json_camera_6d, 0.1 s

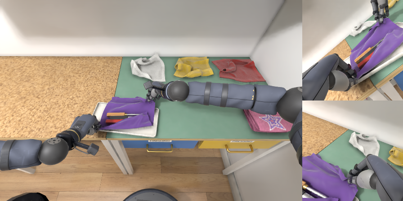R -9 -9 689, -41 56 72, -8 -81 59, 0, tips 14 44 125, 22 54 127, 4 53 127, -13 47 122, -27 49 109. L -230 119 626, 7 37 93, -14 92 -36, 0, tips 14 -42 124, 22 -53 126, 4 -48 125, -12 -47 121, -27 -49 109. Base. Head 5 52. Camera 1401, 0 -62 -79
{"right": {"position": [-0.009, -0.009, 0.689], "rotation": [-0.910, -0.184, -0.373, -0.077, -0.806, 0.587], "gripper": 0.000, "thumb": [0.014, 0.044, 0.125], "index": [0.022, 0.054, 0.127], "middle": [0.004, 0.053, 0.127], "ring": [-0.013, 0.047, 0.122], "little": [-0.027, 0.049, 0.109]}, "left": {"position": [-0.230, 0.119, 0.626], "rotation": [0.988, 0.099, -0.118, -0.136, 0.923, -0.360], "gripper": 0.000, "thumb": [0.014, -0.042, 0.124], "index": [0.022, -0.053, 0.126], "middle": [0.004, -0.048, 0.125], "ring": [-0.012, -0.047, 0.121], "little": [-0.027, -0.049, 0.109]}, "base": [0.000, 0.000, 0.000], "head": [0.086, 0.906]}

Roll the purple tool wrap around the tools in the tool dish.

{"right": {"position": [-0.009, -0.009, 0.689], "rotation": [-0.910, -0.184, -0.373, -0.077, -0.806, 0.587], "gripper": 0.000, "thumb": [0.017, 0.069, 0.115], "index": [0.020, 0.037, 0.120], "middle": [0.005, 0.045, 0.123], "ring": [-0.013, 0.047, 0.122], "little": [-0.027, 0.049, 0.109]}, "left": {"position": [-0.231, 0.124, 0.623], "rotation": [0.988, 0.099, -0.120, -0.135, 0.928, -0.347], "gripper": 0.000, "thumb": [0.017, -0.063, 0.115], "index": [0.020, -0.038, 0.120], "middle": [0.005, -0.044, 0.122], "ring": [-0.012, -0.047, 0.121], "little": [-0.027, -0.050, 0.109]}, "base": [0.000, 0.000, 0.000], "head": [0.085, 0.906]}
